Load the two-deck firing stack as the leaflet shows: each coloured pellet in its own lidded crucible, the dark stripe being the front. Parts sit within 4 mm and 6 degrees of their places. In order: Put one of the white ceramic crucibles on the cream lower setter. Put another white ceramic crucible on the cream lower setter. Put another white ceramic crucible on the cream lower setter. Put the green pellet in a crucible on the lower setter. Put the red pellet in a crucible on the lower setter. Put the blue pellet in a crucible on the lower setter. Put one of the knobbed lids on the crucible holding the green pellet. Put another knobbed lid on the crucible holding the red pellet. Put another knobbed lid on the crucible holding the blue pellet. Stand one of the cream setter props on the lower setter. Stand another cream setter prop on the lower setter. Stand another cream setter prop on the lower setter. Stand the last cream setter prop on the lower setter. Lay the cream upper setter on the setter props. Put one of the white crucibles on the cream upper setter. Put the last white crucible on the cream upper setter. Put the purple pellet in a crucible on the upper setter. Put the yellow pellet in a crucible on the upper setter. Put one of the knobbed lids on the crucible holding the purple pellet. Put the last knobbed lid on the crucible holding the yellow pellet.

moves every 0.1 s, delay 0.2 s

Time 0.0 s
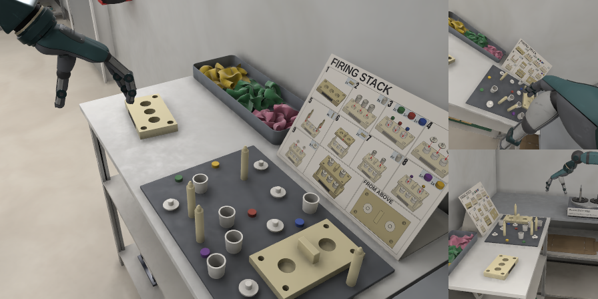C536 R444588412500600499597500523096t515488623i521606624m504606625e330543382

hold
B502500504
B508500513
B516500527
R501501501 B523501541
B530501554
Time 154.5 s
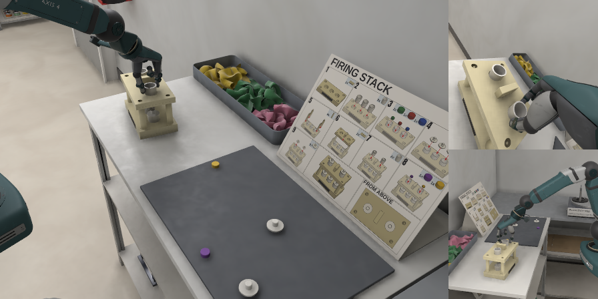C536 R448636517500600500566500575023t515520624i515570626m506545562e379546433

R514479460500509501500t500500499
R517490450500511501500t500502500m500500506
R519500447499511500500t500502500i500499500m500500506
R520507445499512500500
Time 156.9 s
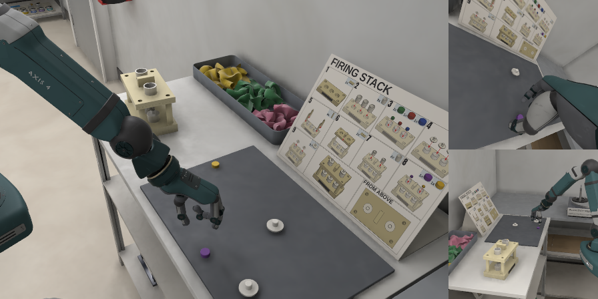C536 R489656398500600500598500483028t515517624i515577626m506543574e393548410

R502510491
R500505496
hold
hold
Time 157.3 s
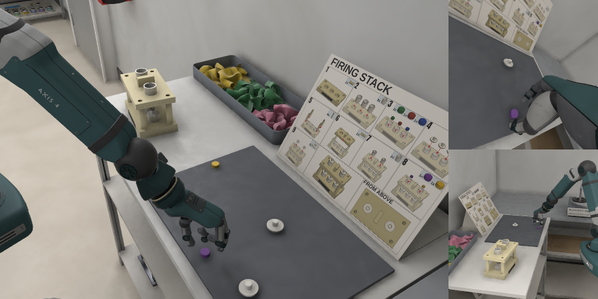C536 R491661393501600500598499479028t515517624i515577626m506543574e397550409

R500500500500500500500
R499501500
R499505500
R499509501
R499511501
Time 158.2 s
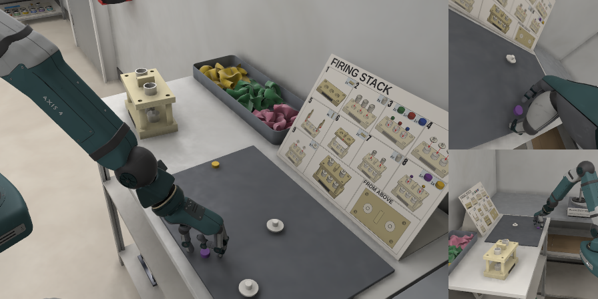C536 R490665393501600500598499479028t515516624i515577626m506543574e399551408

hold
Rt500505500i501494500
R500500500
Ri500493500
R500501500t500504500i500493500
Rt500504500i500493500
Rt500504500i500492499
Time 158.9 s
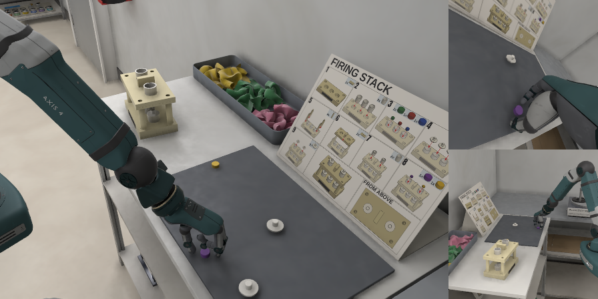C536 R490665393501600500598499479021t515521624i515571626m506543574e400551408

Rt499504500i500491499
Rt499504500i500492499
Rt500505500i501494500
Rt500505500i501495500
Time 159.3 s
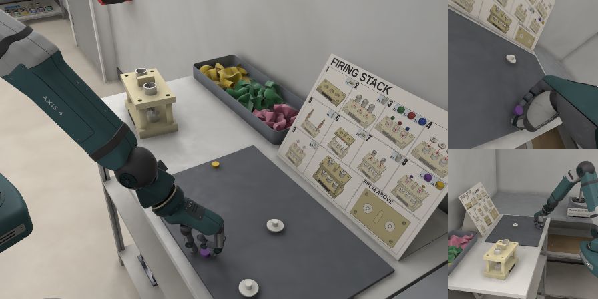C536 R490665393501600500598499479013t515525625i515563625m506543574e400551408

Rt500506500i501495500
Rt499507500i500495500
Rt500504499i500498499
Rt500508498i500495498m500500499
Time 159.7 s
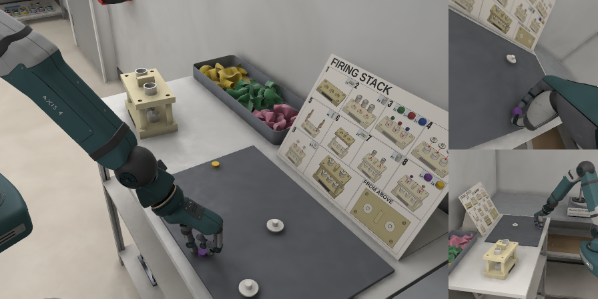C536 R490665393501600500598499479010t515526625i516559626m506543574e399551408

Rt500509497i501494497m500500497
R500500501t500511497i501493498
R499491506500498499500m500500497
R495481515500497499500m500500497
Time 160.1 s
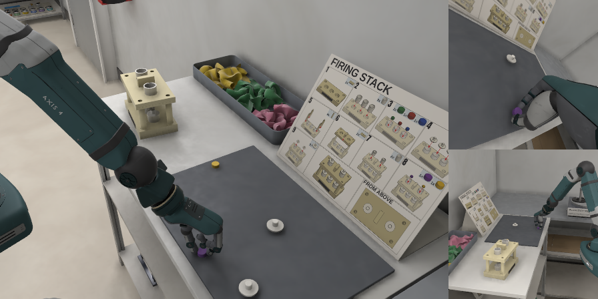C536 R490665393500600500598500479008t515528625i516558625m506544572e399551408

R489478530500494500500m500500497
R484481543500491500500t501508499m500500497
R483484550500488500500
R482485553500488500500m500500497
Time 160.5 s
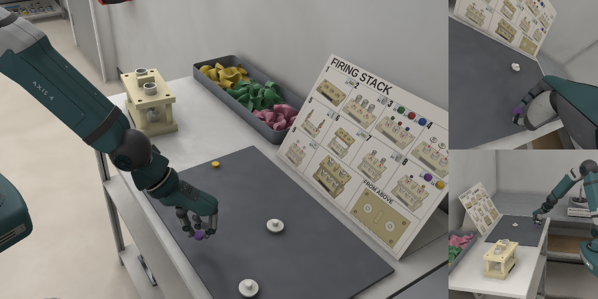C536 R486658404501600500599499487007t515529624i516559626m507544569e391547412

R482486554500487500500
R482486555501487500500
R482486556501487501500t501508498m500501498
R481486556501487501500
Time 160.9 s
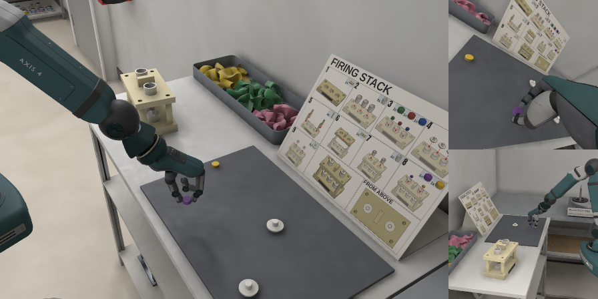C536 R479652425502600499600498505008t515529625i516559626m507544566e380544416

R482486556501486500500
R481486556501486500500
R481486557501486501500
R481486557501486501500
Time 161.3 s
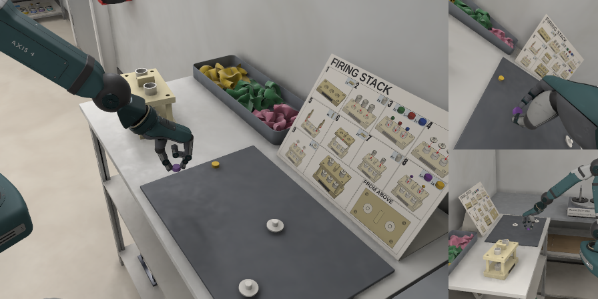C536 R471646446502600500597498525008t515529625i516559626m507545565e373543418

R481486557501485500500
R480486556501485500500
R480486556501486501500
R480486557501486501500
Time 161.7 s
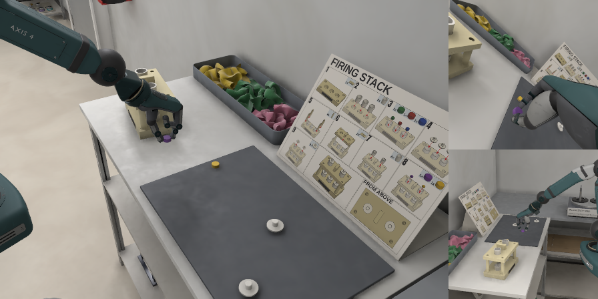C536 R465641465502600500591499542008t515529625i516559626m507545565e371543418

R480486557501486500500
R480486556501487500500
R479486556501487501500
R479486556501488501500
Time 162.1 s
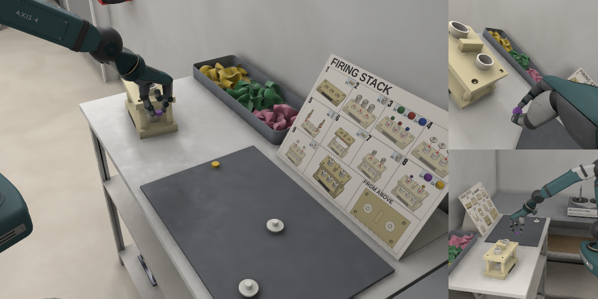C536 R457634489502600500580499560008t515529625i516559626m507545565e371543421

R479486556501488500500
R479486556501488500500
R479487556501489500500
R479487556501490501500
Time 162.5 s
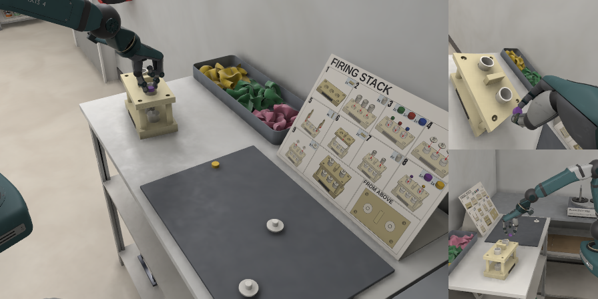C536 R450629508501600500570499572008t515529625i516559626m507545565e374544425

R479490556501490501500
R480495553500490500500
R483505544501492500500
R487512532501495500500
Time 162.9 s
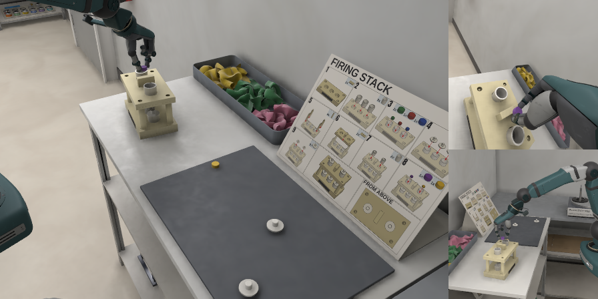C536 R442625530501600500559499581008t515529625i516559626m507545565e378546434

R492513518
R496509508
hold
R499501500
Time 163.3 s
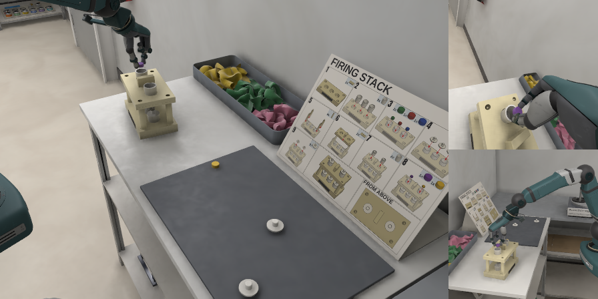C536 R438629541500600501553499585008t515529625i516559626m507545565e381549442

hold
R500500500
R500501500
R501505501
R501508501
